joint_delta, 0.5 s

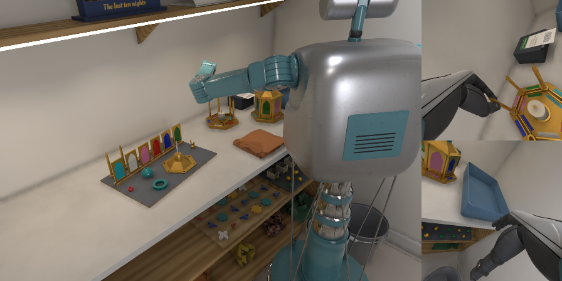R joints 10 25 -5 139 18 -101 23, 399 -253 142, 0 0 -100, 100 0 0, 96, tips 15 -12 123, 21 106 124, 4 106 125. L joints 61 55 -55 75 54 -55 26, 610 438 139, 4 1 -100, -99 -13 -4, 0, tips 15 -38 124, 16 -58 125, 6 -44 63. Torso joints 350. Base. Camera -878 512 733, 87 -4 -50, -8 -100 -6

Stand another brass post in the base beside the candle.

L494498499497497507501500t501490497i501509497m500500501 B500500500
